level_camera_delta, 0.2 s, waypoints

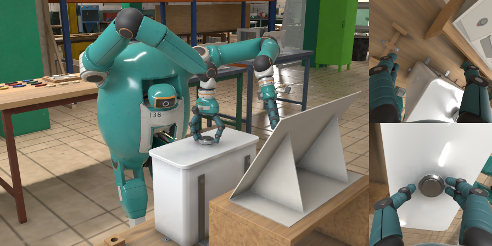R 73 446 1289, 0 100 0, -84 0 55, 60, tips 0 -39 145, 12 38 146, -12 38 147. L 334 427 1371, 17 91 -39, -25 -35 -91, 126, tips 0 75 145, 12 -74 147, -12 -74 147. Base. Camera 774, 0 29 96, 100 2 0

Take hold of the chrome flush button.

R500501501499448500501t500500500i500500500m500500500 L500500500m500500500 B500500500
